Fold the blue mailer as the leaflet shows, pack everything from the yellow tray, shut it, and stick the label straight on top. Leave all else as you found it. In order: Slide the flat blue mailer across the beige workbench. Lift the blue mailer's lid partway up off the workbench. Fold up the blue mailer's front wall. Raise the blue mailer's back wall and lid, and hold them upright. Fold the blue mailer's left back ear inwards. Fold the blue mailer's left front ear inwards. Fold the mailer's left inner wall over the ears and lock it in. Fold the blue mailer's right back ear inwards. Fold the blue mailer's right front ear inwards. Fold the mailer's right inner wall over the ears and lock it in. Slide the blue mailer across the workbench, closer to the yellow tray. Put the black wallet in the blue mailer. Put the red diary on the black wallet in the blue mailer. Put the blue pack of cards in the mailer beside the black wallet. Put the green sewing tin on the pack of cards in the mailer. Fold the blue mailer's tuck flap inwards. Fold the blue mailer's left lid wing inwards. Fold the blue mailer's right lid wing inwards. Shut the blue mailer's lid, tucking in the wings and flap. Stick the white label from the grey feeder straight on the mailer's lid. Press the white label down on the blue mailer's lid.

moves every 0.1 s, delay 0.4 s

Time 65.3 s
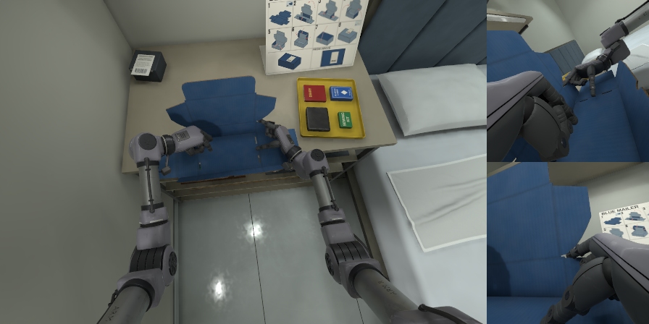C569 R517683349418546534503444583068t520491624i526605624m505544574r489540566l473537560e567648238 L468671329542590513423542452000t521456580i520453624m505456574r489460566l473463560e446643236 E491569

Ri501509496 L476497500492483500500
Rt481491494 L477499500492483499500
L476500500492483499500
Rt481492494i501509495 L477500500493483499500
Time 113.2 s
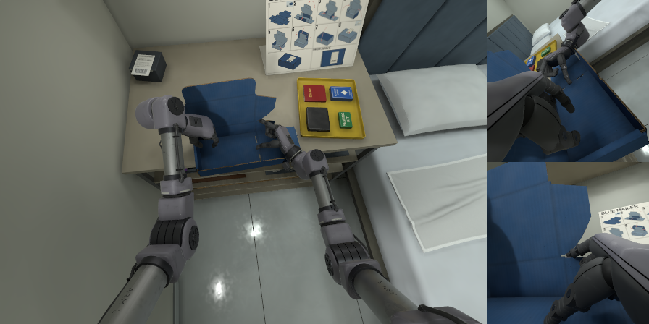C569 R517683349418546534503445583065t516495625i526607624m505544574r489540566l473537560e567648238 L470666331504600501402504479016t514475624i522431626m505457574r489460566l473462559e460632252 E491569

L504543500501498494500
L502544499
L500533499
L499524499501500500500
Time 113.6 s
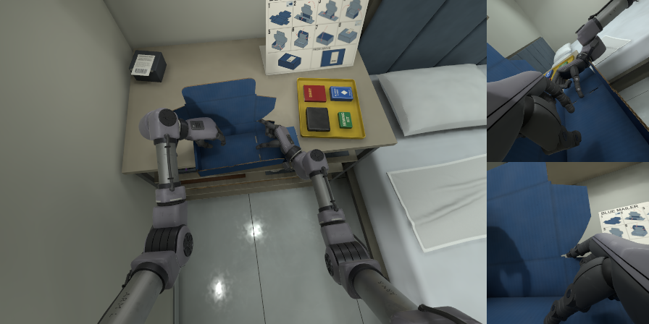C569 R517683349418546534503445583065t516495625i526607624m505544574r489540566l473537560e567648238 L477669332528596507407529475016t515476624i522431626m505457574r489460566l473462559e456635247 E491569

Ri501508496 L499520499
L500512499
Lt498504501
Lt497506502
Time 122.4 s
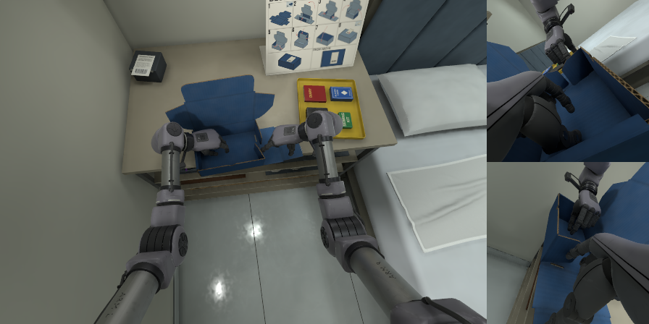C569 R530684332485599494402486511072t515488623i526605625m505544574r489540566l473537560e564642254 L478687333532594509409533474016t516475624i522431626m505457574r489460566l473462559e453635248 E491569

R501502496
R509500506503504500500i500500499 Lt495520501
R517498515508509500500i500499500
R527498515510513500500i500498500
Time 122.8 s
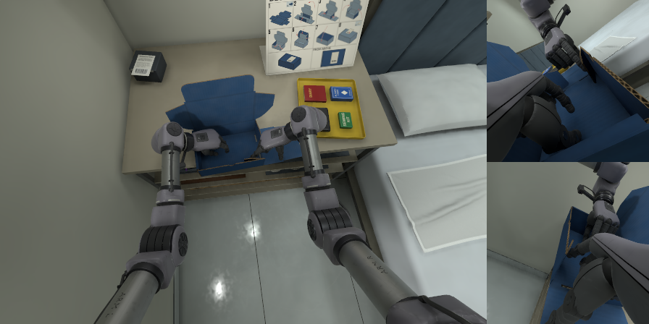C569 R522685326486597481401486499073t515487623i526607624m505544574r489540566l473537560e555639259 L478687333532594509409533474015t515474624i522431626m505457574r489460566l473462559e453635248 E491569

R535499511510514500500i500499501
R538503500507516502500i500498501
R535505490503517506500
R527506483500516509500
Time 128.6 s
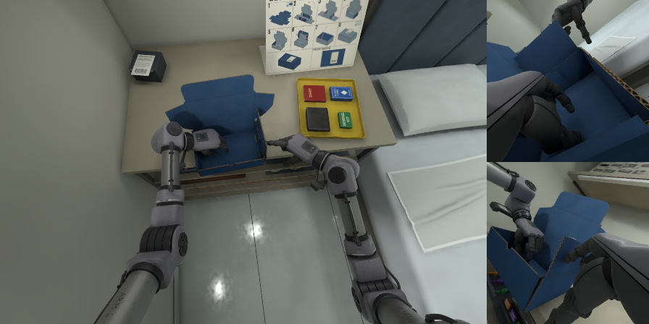C569 R530668324448582526442444560064t515490623i525593627m505544574r489540566l473537560e581649218 L478687333532594509409533474016t515475624i522431626m505457574r489460566l473462559e453635248 E491569

R486502506499488492500t500501499i500497500
R487503506499487492500t500503500i499496500
R487505506498488492500t500503500i499497500
R487506506498488492500t500504500i500496500
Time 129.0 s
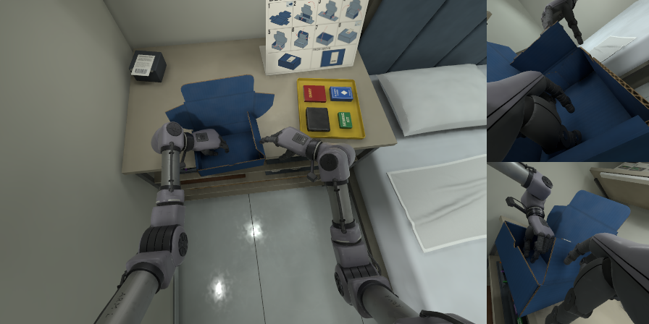C569 R526666327457588521429453552055t515497625i524591626m505544574r489540566l473537560e572650227 L478687333532594509409533474016t515475624i522431626m505457574r489460566l473462559e453635248 E491569

R488507506499488491500i499496500
R490508506500488491500t500503500i499495500 Lt495520500
R490509506499488492500t500503500i499495500
R491510506499489492500t500503500i499495500
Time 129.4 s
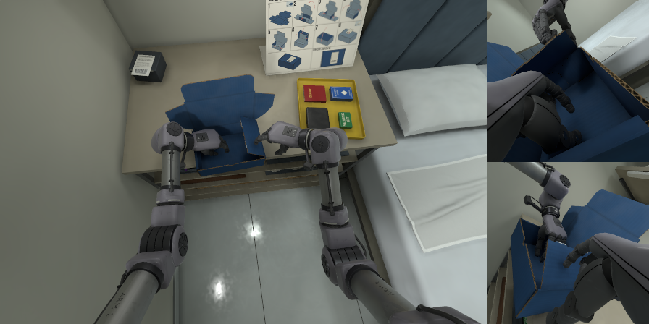C569 R520667330465593512415463538049t515499625i524583626m505544574r489540566l473537560e564649237 L478687333532594509409533474016t515475624i522431626m505457574r489460566l473462559e453635248 E491569

R492510506499489493500t500503500i499495500
R494511506499489493500t500503500i499495500
R495510506499490493500t500503500i500495500 Lt496519502
R496510506500490492500t500503500i500495500
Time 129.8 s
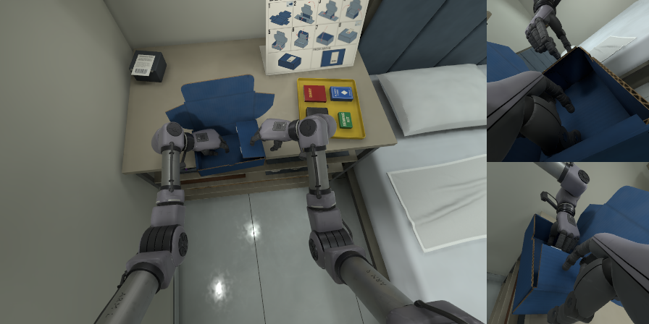C569 R516670332474596506406473522042t515503625i523576626m505544574r489540566l473537560e556645247 L479687333532594509409533474016t515475623i522431626m505457574r489460566l473462559e453635248 E491569

R497510506500490493500t500503500i500494500
R498511506500490493500t500504500i500495500 Lt496519502
R500510505500492493500t500504500i500500499
R500509504500494493500t500505500i500501500
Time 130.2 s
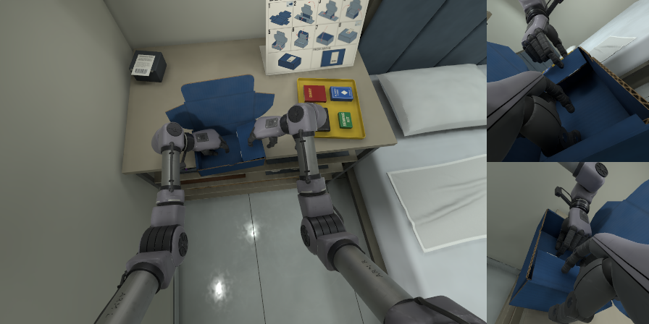C569 R514674335483598501402483508036t515507625i523571626m505544574r489540566l473537560e551641255 L479687333532594510409533474016t515475623i522431626m505457574r489460566l473462559e453635248 E491569

R501508504501495493500t500505500
R502507504501494493500t500506500i500501501
R502506504501494493500t500506500
R502506503501494494500t500506500i500499500 Lt496519502
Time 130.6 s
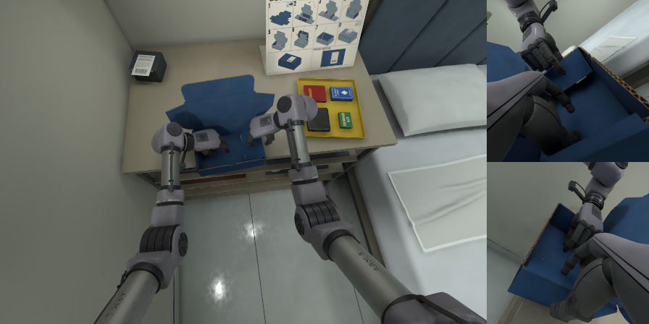C569 R514677338492600499400492495030t515511625i522568625m505544574r489540566l473537560e546636262 L478687333532594510409533474015t515474623i522431626m505457574r489460566l473462559e453635248 E491569

R502505501501496494500t500506500
R503502500501498494500t500505499
R503502499501499493500t500505500
R503502499501499494500t500505500
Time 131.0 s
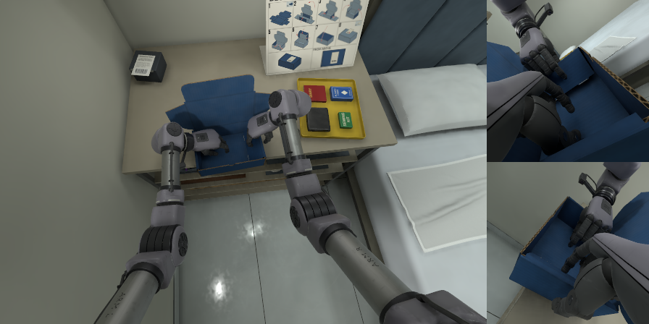C569 R514679340501600500401501486025t515518625i523572626m505544574r489540566l473537560e543632266 L478687333532594510409533474015t515474624i522431626m505457574r489460566l473462559e453635248 E491569

R503502498501499494500 Lt496520502
R503502498501499494500t500504500
R502502498501499495500t500505500
Lt495521501
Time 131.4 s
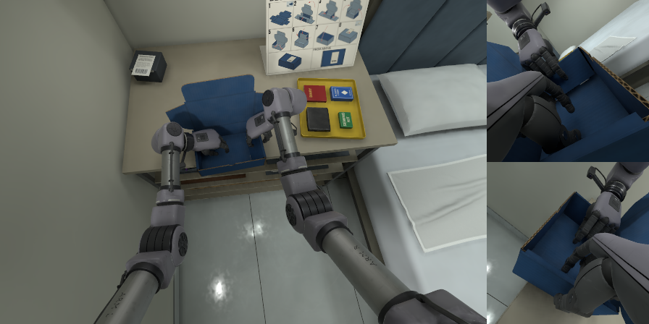C569 R515680340509600501402509483019t515524624i523572626m505544574r489540566l473537560e540630268 L478687333532594509409533474015t515474624i522431626m505457574r489460566l473462559e453635248 E491569

R503502498t500504500
R503502499500500501500t500504500 Lt495521500
R503501499499500503500t500504500
R504500499499500505500t500502500
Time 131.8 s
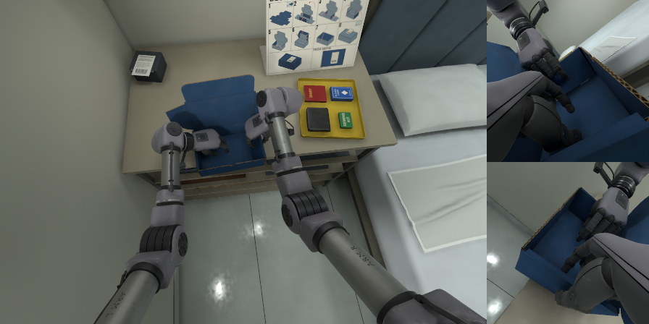C569 R515680340516599503403516481014t515529625i523572626m505544574r489540566l473537560e537629267 L478687333532594509409533474015t516474625i522431626m505457574r489460566l473462559e453635248 E491569

R504499499499500507500t501512496i499484496m500499499r500500499l500500499 Lt495521501
R504498499498500508500t503526489i498470489m500500497r500500497l500500497
R504498499498501508500t505537481i497460481 Lt495521501
R503497499498501507500t505536480i498470485m500500497r500500497
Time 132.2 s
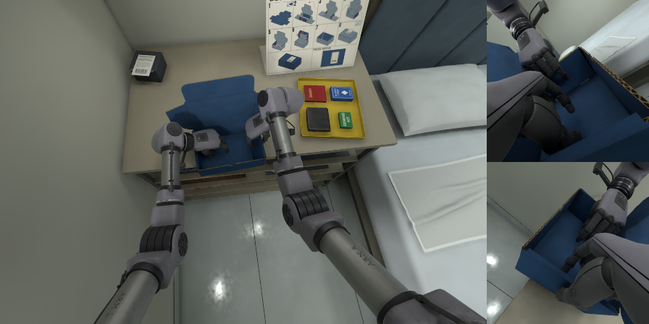C569 R515680340514599503403514481011t515532625i523572626m505544574r489540566l473537560e538629268 L478687333532594509409533474015t515474624i522431626m505457574r489460566l473462559e453635248 E491569

R504497499499500508500t505538480i497471485m500500497r500500497l500500498
R503496500499500508500m500500497l500500498
R502496500499500506500m500500497r500500497l500500498
R501496500499500504500t506535481i497469484m500500497r500501497l500500498 Lt495521501
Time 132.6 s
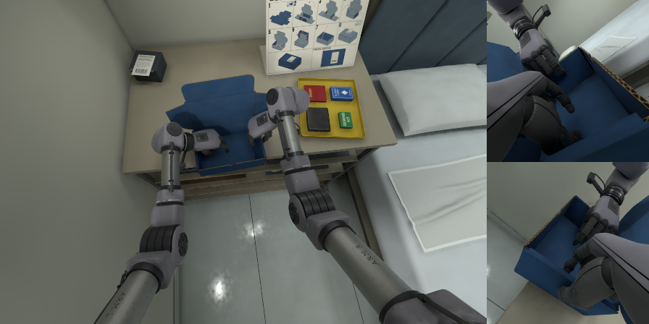C569 R516679340503600501402503481004t515535624i522562624m505546573r489540563l473538557e542630268 L478687333532594509409534474015t515474624i522431626m505457574r489460566l473462559e453635248 E491569

R501496499
Rm500500497r500501498l500501498
Lt496521501
Ri497468483m500500497r500501498l500501498
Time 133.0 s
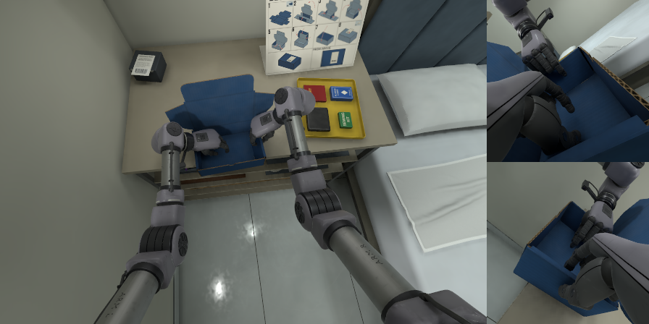C569 R516679340495600499402495481003t514537623i522564625m505546569r489540560l473537555e546631269 L478687333532594509409534474016t515475624i522431626m505457574r489460566l473462559e453635248 E491569

hold
R500497500499499502500
Rm500499498r500501499l500501499
R500497500
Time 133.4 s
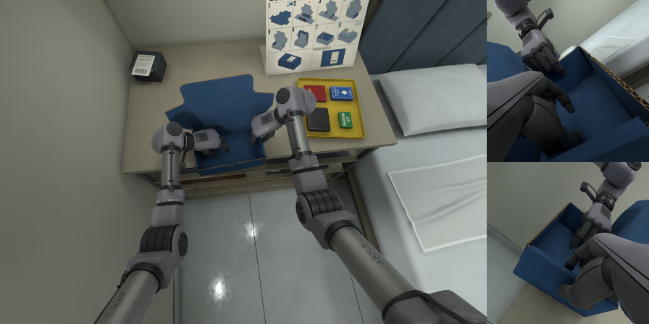C569 R516679340494600499402494482003t514537623i522564625m505546566r488541557l473538553e547631269 L478687333532594509409533474016t515475624i522431626m505457574r489460566l473462559e453635248 E491569

R500498499500499501500
hold
R500498499 Lt496520502
hold
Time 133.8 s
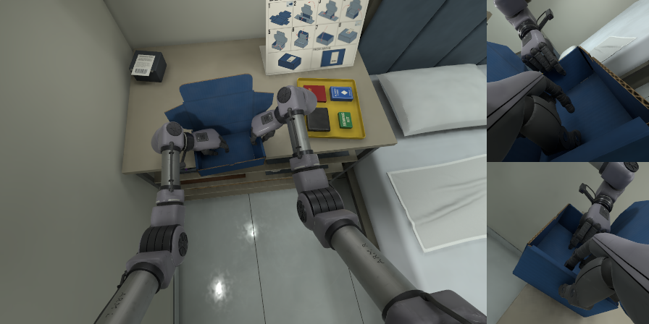C569 R516679340492600498402492481002t514538623i522564625m505546563r488543556l472539551e547630269 L478687333532594510409533474016t515475624i522431626m505457574r489460566l473462559e453635248 E491569

R499497499
R499496499i498474486l500501500
hold
hold
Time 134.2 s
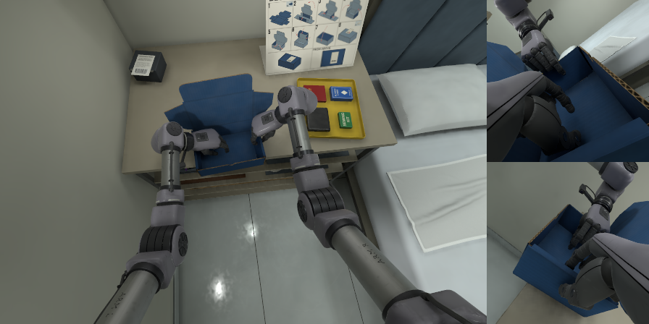C569 R516679340492600498402491481000t514538623i522561624m505545563r488543555l472540551e547630269 L478687333532594510409533474016t515475624i522431626m505457574r489460566l473462559e453635248 E491569

hold
R499500499501500496500
R498503498501500493500i498477488
R497504498501500491500
R497503498502500490500
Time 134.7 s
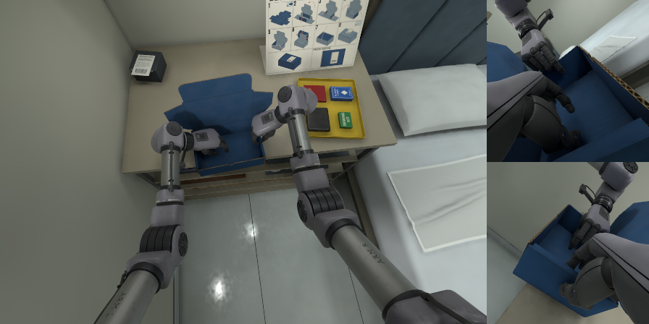C569 R516678340492600498402492481000t514539623i521557623m505546563r488543555l472540551e547630270 L478687333532594510409533474015t515474624i522431626m505457574r489460566l473462559e453635248 E491569

R496502498502499490500
R497503497502499490500
R497504498501499492500
R497506497501500494500
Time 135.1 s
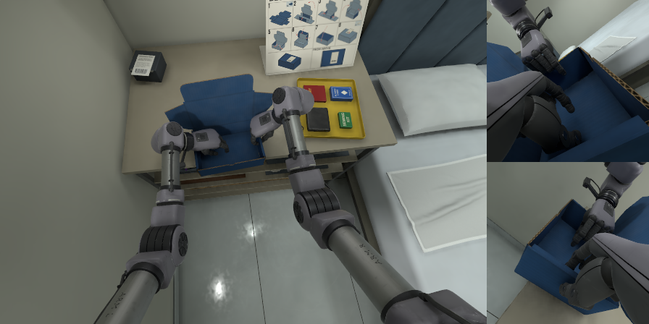C569 R516680340500600500402500481000t514539622i521557623m505545562r488543555l472540551e544630269 L478687333532594509409533474016t515475624i522431626m505457574r489460566l473462559e453635248 E491569

R498507497t507533481i498478488
R498508497
Lt497519501
hold
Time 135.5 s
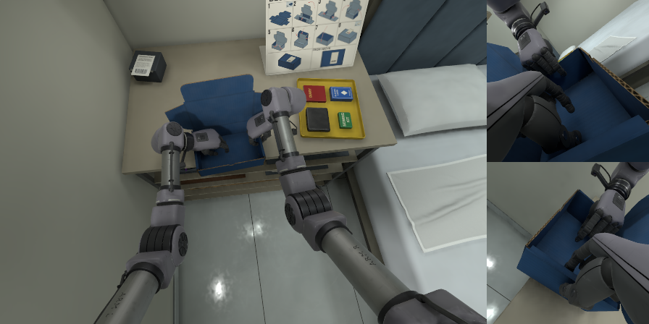C569 R516680340512599503403513481000t514539623i521557623m505545562r488543555l472540551e539629268 L478687333532594510409533474016t515475624i522431626m505457574r489460566l473462559e453635248 E491569

Rt506533482i498479490 Lt497518500
hold
Rt504525489i499484493
R499505497t501509497i499494498
R499502497t500499500i500500499 Lt497517502
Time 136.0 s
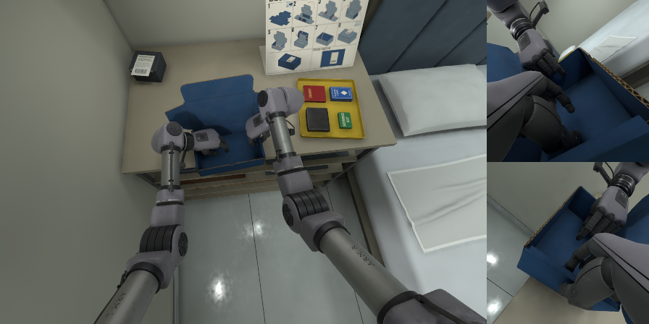C569 R516680341515599503403515482000t515539623i521556622m505545562r488543555l472540551e538629268 L478687334532594510409533474016t515475624i522431626m505457574r489460566l473462559e453635248 E491569

R499499497i500501500
R499495497t500500499i500501500 Lt497517502
R500487498i500501500
R500481499t500500499i500503500
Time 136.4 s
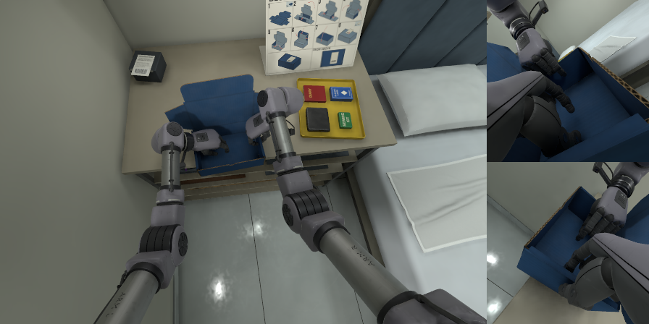C569 R516680340515599503403515482000t514537623i521557622m505545562r488543555l472540551e538629268 L478687334532594510409533474016t515476623i522431626m505457574r489460566l473462559e453635248 E491569

R500477499t501494500i501508502m500499503r500499503l500499502 Lt497517502
R499477498t501489501i501510503m500498507r500497506l501498505
R493481497t501489501i501508502m500498507r500498508l501497506
R487488497499500501500t500494501m500499507r500498506l500498505
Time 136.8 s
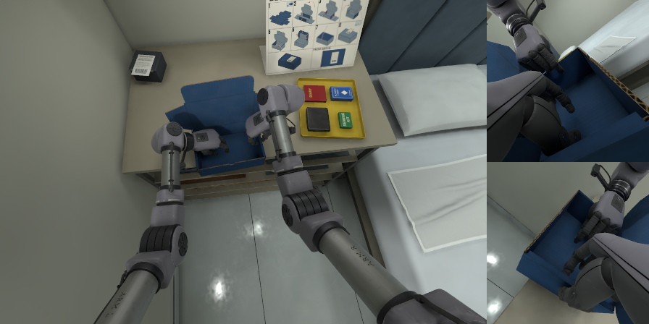C569 R516676340515599503403515481002t514535623i522558622m505545562r488543555l472540551e537629268 L478687333532594510409533474016t515475623i522431626m505457574r489460566l473462559e453635248 E491569

R485496496t500499501i500501501m500500505r500500505l500499504
R487501496 Lt498517502
R493505497m500501502r500500502
R498506498
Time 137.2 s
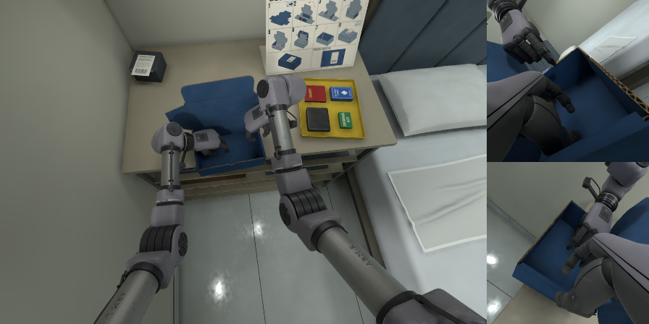C569 R514668340515599503403515481017t515524624i522568625m505543569r489540562l473538556e536628268 L478687333532594510409533474015t515475623i522431626m505457574r489460566l473462559e453635248 E491569

R501508499
R501509498
R500510498 Lt497518503
R500510498
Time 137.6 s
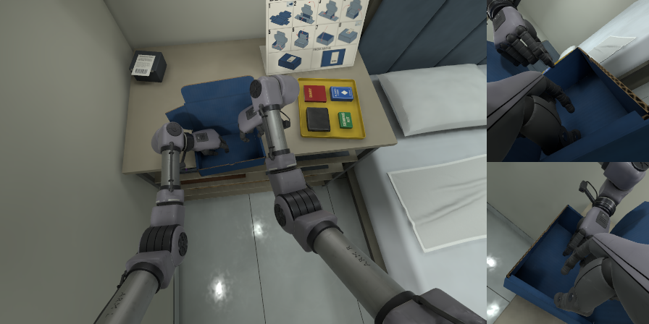C569 R509668339514599503403514481017t515524625i522569626m505543574r489540566l473537559e533627268 L478687333532594510409533474015t515474623i522431626m505457574r489460566l473462559e453635248 E491569

R501511498
R501513497 Lt497518501
R501514496
R502515496t497501500 Lt496519500
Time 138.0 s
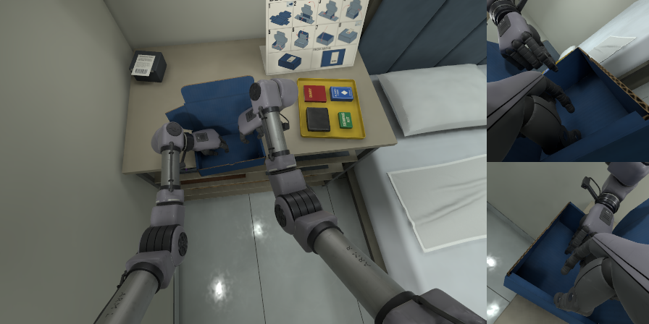C569 R509670339514599503403514481017t516524625i522569626m505544574r489540566l473537559e533628267 L478687334532594510409533474015t515474624i522431626m505457574r489460566l473462559e453635248 E491569

Rt496501500
Rt495501500
Rt494501500 Lt495519501
Rt493501500
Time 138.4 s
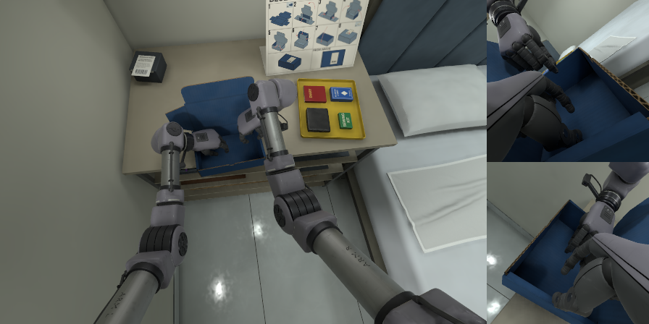C569 R509671340516599503403516482018t518523624i522569626m505544574r489540566l473537559e532627267 L478687334532594510409533474015t516474625i522431626m505457574r489460566l473462559e453635248 E491569

R502511495t493498501i500502500 L501510494t495521500i500498500
R504500497499500503500t493494501i501506500 L501503494t495526499i501494500
R507489499499501504500t493489501i501509500 L500494495t495530498i501491500
R514488502497507507500t495484500i501511500 L499482497500500499500t497534497i501490500
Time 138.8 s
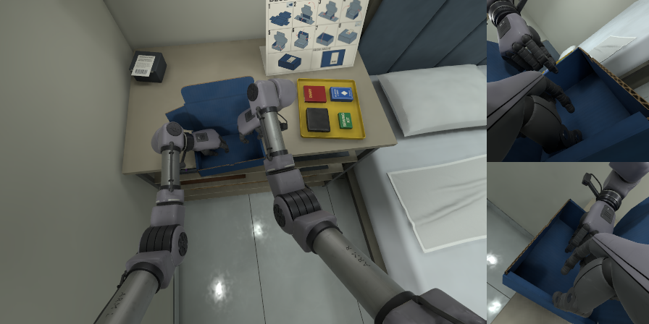C569 R509671340516599503403516482017t518524624i522569626m505544574r489540566l473537559e532627267 L478687334532594510409533474015t516475624i522431626m505457574r489460566l473462559e453635248 E491569

R517494504496513509500t502487500i501511500 L499473500500499499500t500528496i501490500
R521503504495516509500t504489500i501511500 L500468502t503500500
R519505503495516509500t504491500i501511500 L501470501t504485503
R514508501496517510500t503492500i501509500 L499469500500499500500t503482503
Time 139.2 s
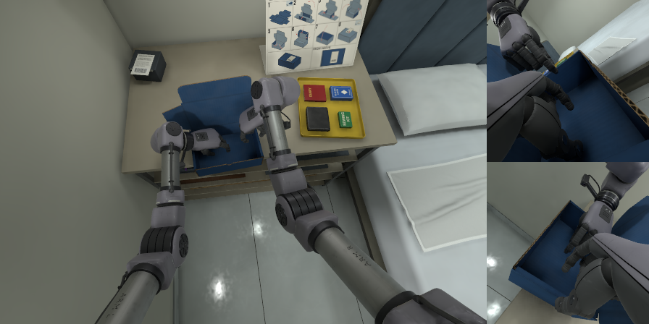C569 R511668340513599502402514483028t511517625i523576626m505544574r489540566l473537559e533627268 L479685333532594509409533474039t511495624i523425626m505457574r489460566l473462559e454636247 E491569

R509511499498517510500 L497469499t502488501
R506512497499517509500 L492473494500498500500
R504513497500517509500 L486477490500497500500
R504513497500517510500 L480482486499496500500t500499500
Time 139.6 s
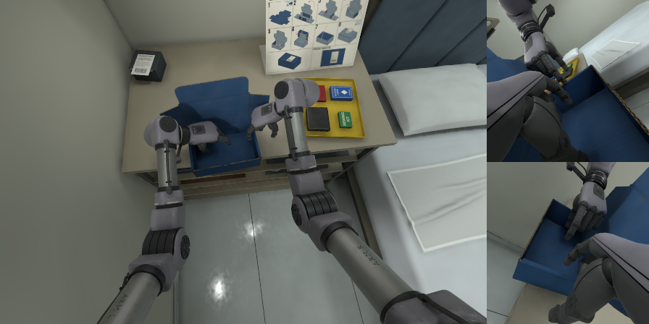C569 R517668341502600494400502501047t514504625i524588626m505544574r489540566l473537559e544631268 L478674333533594510410534473052t513504623i524417626m505457574r489460566l473462559e454636246 E491569

R504513496500517509500 L478487484499496500500
R503510498500518508500 L476490483500496500500
R501508500499518506500 L476491482500496500500
R500506503499518504500 L475491482500496500500
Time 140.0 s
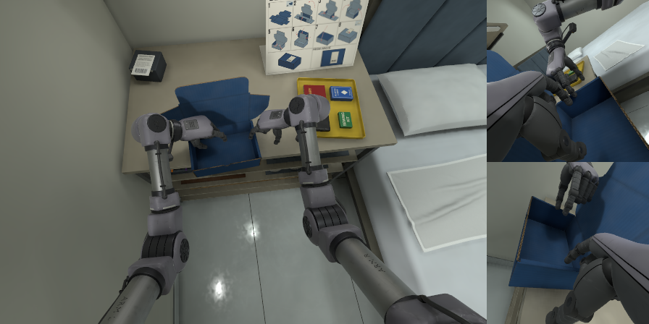C569 R519673340485599494405488529055t515499625i525593626m505544574r489540566l473537559e552638261 L474661331532594511411534470040t515492624i524416626m505457574r489460566l473462559e454638244 E491569

R498505504499519502500 L476491482500496499500
R498503504499519502500 L476491483500496499500
R497503504499519502500 L476491482500496500500
R498503504499519502500 L476491483500496500500
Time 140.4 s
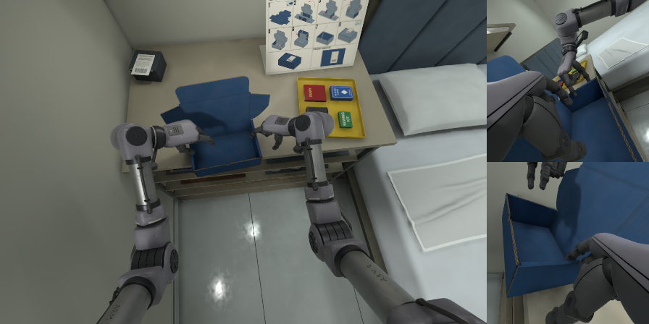C569 R520677339474597498417479551055t515499625i525594626m505544574r489540566l473537559e556643252 L465657323531594513413534464040t515491624i524416626m505457574r489460566l473462559e447642238 E491569

R498503506499518502500 L477492484500496500500
R497503513499514501500 L480493486499496500500
R497502520499508500500 L486494489
R499500517i500500499 L493496495
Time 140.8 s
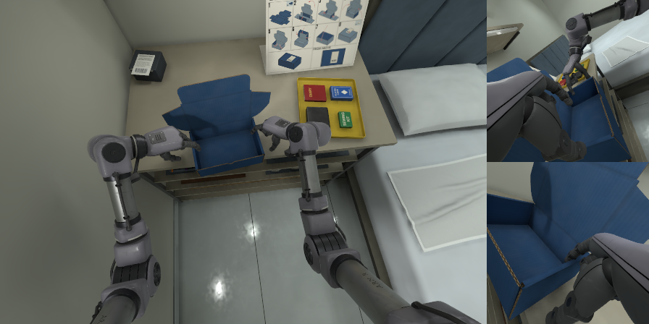C569 R519678341471596503432478570055t515499625i525594626m505544574r489540566l473537559e553646245 L456653317531594515415534460040t515491624i524416626m505457574r489460566l473462559e436644230 E491569

hold
L500501499
hold
R500500500i500500501
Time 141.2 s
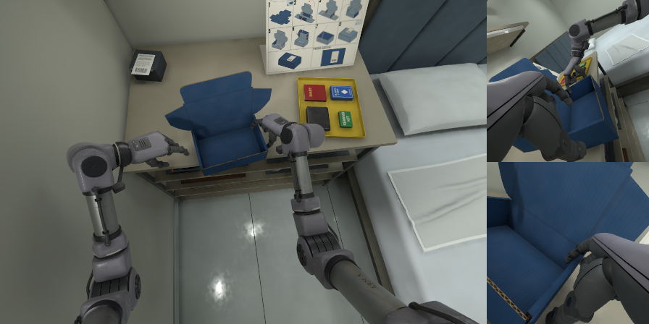C569 R518679347470595507448478582055t515499625i525593626m505544574r489540566l473537559e548646244 L447650311530594516417534455040t515491624i524416626m505457574r489460566l473462559e425644223 E491569

hold
R500500501
R499500501
R499500501i500499500
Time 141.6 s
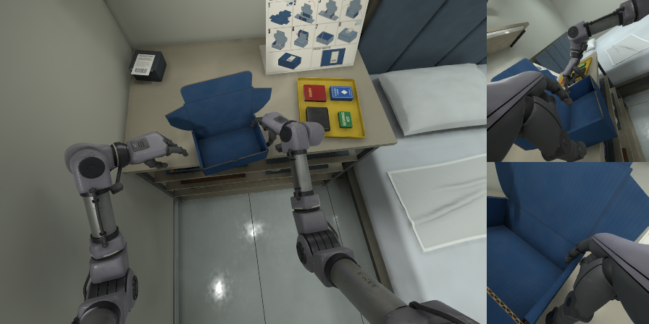C569 R518679348471595507448478582055t515499625i525594625m505544574r489540566l473537559e548645246 L447650311530594516417534456040t515491624i524416626m505457574r489460566l473462559e424644222 E491569

hold
hold
hold
R510500507500505500500
